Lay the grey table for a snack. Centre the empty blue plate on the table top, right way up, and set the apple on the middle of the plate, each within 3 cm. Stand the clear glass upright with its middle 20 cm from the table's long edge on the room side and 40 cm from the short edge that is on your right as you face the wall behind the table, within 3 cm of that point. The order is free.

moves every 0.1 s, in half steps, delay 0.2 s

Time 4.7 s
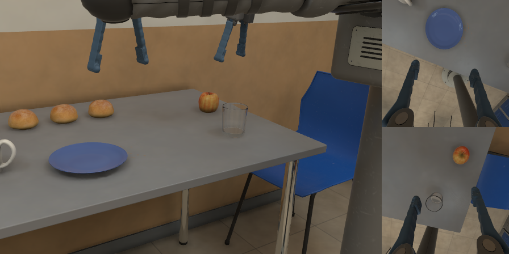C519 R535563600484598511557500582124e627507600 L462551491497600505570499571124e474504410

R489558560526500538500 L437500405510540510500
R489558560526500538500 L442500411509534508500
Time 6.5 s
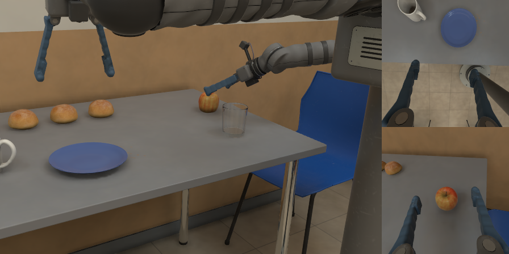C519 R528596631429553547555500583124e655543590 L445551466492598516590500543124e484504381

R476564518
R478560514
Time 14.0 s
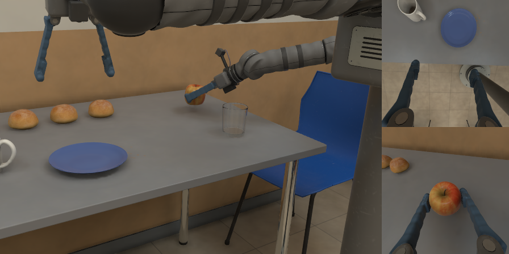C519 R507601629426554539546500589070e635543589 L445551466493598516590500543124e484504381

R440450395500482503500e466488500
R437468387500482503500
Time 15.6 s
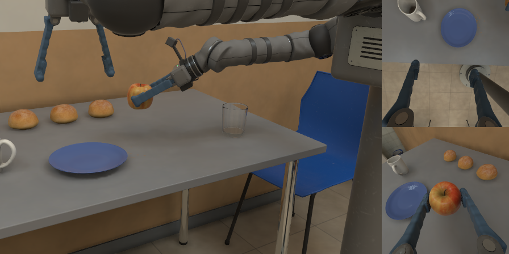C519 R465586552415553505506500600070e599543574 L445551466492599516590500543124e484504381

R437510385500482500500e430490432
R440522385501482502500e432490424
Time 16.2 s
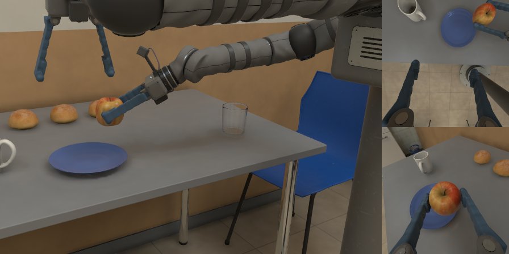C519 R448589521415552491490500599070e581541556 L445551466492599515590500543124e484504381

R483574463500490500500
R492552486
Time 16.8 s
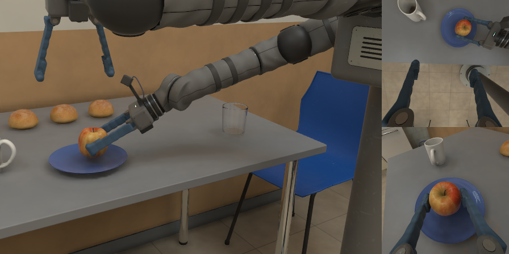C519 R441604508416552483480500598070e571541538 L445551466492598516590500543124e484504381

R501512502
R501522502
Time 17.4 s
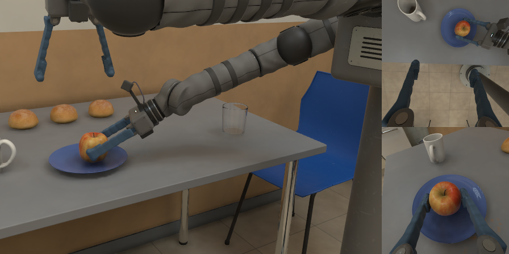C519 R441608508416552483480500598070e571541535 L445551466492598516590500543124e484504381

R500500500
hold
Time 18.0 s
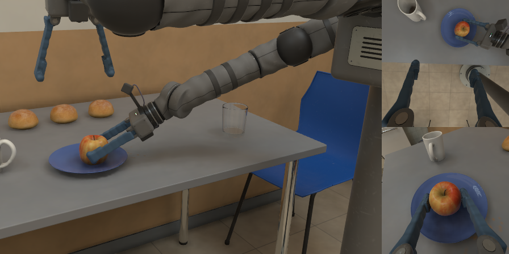C519 R441609508416552483480500598070e571541534 L445551466493598516590500543124e484504381

R500500500500500500540
R500500500500500500525
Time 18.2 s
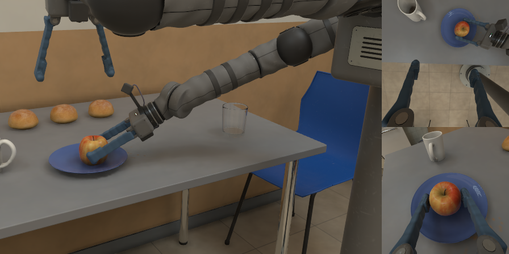C519 R441609508416552483480500598086e571541534 L445551466492598516590500543124e484504381

hold
hold
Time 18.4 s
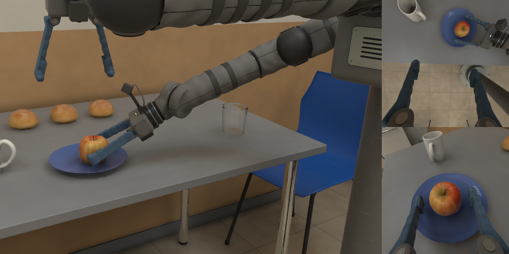C519 R441609508416552483480500598110e571541534 L445551466493598516590500543124e484504381

hold
hold
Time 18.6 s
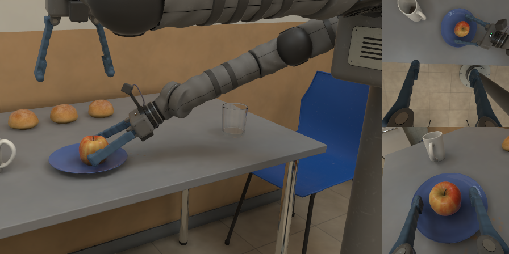C519 R441609508416552483480500598123e571541534 L445551466492598516590500543124e484504381

hold
R511492502
R529468509
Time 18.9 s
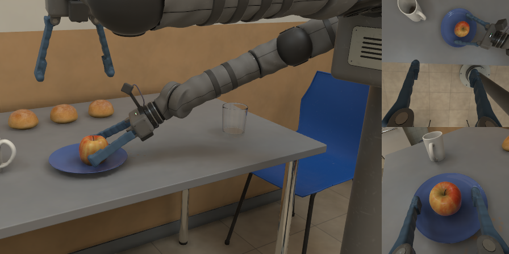C519 R441609508416552483480500598124e571541534 L445551466492598516590500543124e484504381

R548444522501502494500
R562432534499506486500
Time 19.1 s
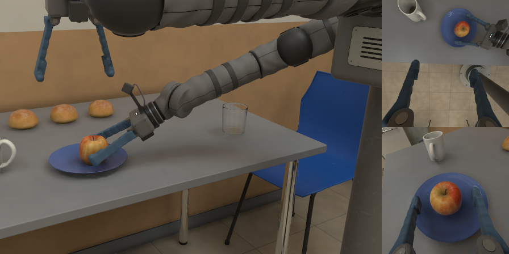C519 R442609508416552483480500598124e571542535 L445551466493598516590500543124e484504381

R571434539498510474500e537472602 L501514504
R579444544500514466500e524454589 L503542515500502500500
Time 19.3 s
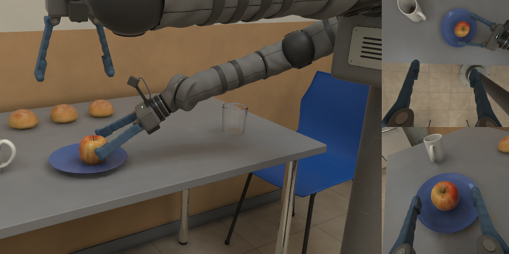C519 R447604510417553484481500598124e576545543 L445551466493598516590500543124e484504381

R583454546499514461500 L506572525500504500500
R587460548499514458500 L508596531500506500500
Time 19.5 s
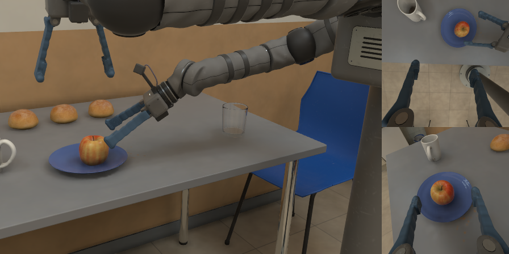C519 R453598514421560487485502599124e580544552 L445552466492598516590500543124e484504381

R588466549498514457500 L509608536500506500500
R590468551498516454500 L508614538500508500500
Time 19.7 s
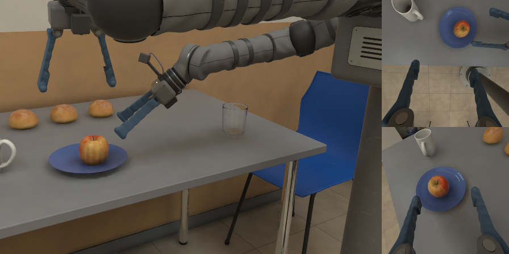C519 R460594518427568490490503599124e582539559 L446559468493598516591500542124e483506382

R589472554498516454500 L508616538
R590474555500516456500e505434541 L508616538501508502500
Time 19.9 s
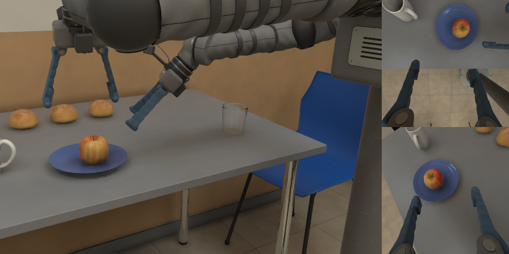C519 R468591523436576493495505600124e583535565 L446568472494599516592500540124e483510384

R590476555500514456500 L509614536501506502500
R591476557500514456500 L508614534501508502500
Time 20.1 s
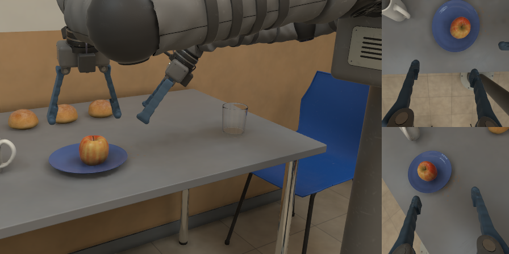C519 R476588527446584496501505600124e584530569 L447579475494599516593499538124e482514387

R590476555498516454500 L507606530
R591476557498516454500 L505594524501504502500
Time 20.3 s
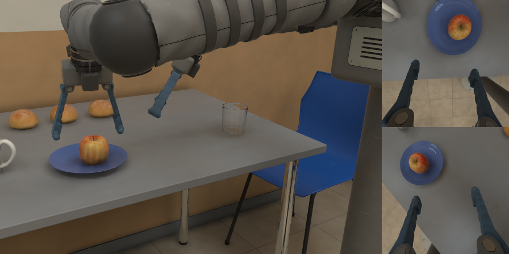C519 R483586532456590498506505600124e585525573 L448589478494599516593500536124e482518390

R586478553498514460500 L502568516
R580480551498512467500
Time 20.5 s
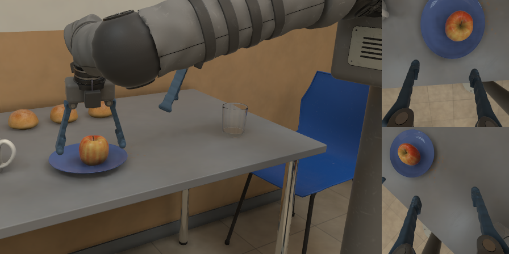C519 R491584537468595500511504599124e586520576 L448598481495599516594499534124e482523393

R561486539499508476500 L501512504
R535492521
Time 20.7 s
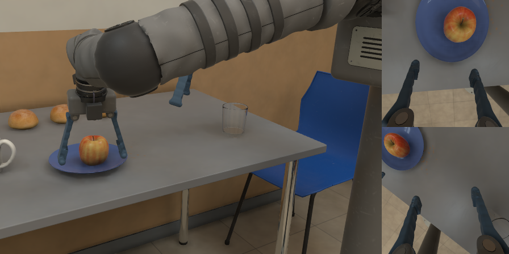C519 R499581542479598500516503599124e587515578 L449604482495599516594500534124e483527395

R515498507498502491500
hold
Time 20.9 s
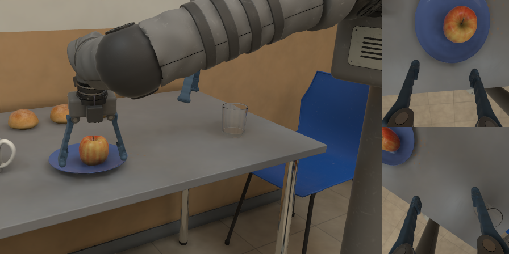C519 R504580546485599500518502598124e589512580 L449604482494598516594500534124e483527395

hold
hold
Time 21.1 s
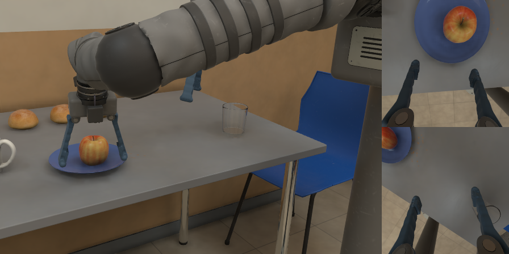C519 R505580546487599500519502598124e589511581 L449605482494598517594500534124e483527395

L498532504500502500500
L497560510
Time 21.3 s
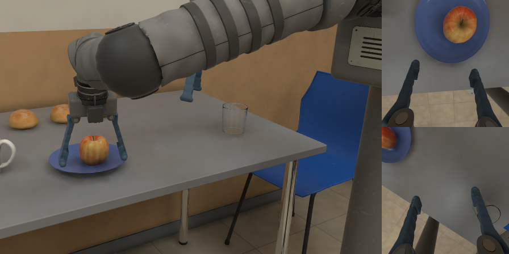C519 R505580546487599500519502598124e589511581 L449605483494598517594500534124e483527395

L495570524
L491552539
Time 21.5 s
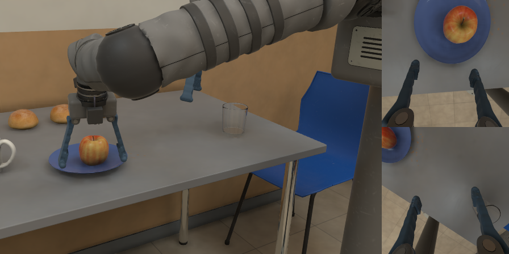C519 R505580546487599500519502598124e589511581 L449607483494598517594500533124e483528395

L491528552
L492512563
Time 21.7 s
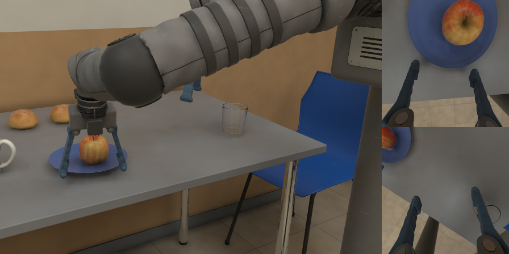C519 R505580546487599500519502598124e589511581 L448613485495598517594500533124e484531398

L490502577
L489500593
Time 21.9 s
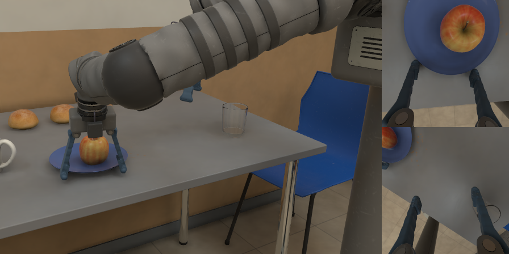C519 R505580546487599500519502598124e589511581 L447616490495598517594499533124e483534403

L487500604
L488500608
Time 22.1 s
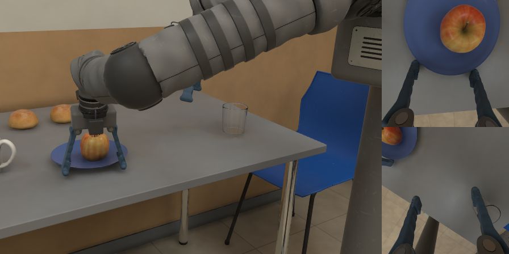C519 R505580546487599500519502598124e589511581 L446616496495599516594500533124e483536408

L486498609
L486498609
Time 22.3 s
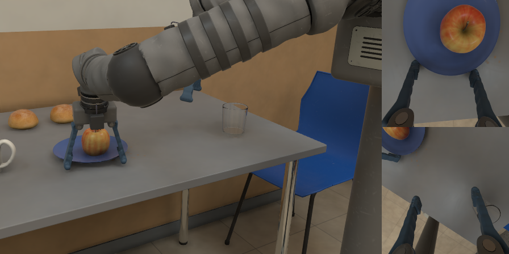C519 R505580546487599500519502598124e589511581 L445616505495599516594500533124e483537417

L487498604
L488498595
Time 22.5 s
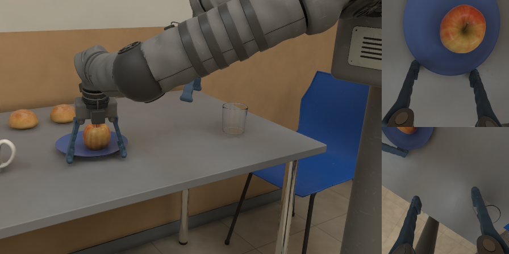C519 R505580546487599500519502598124e589511581 L444616515495599516594499533124e483538428

L491500579
L492500560
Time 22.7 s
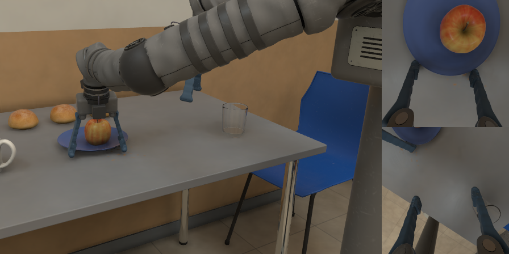C519 R505580546487599500519502598124e589511580 L443616524495599516594499533124e484538438

L496500535
L497498517
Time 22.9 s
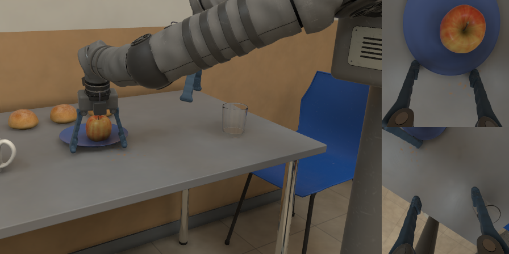C519 R505580546487599500519502598124e589511580 L442616531495599516594499533124e486538447

hold
hold
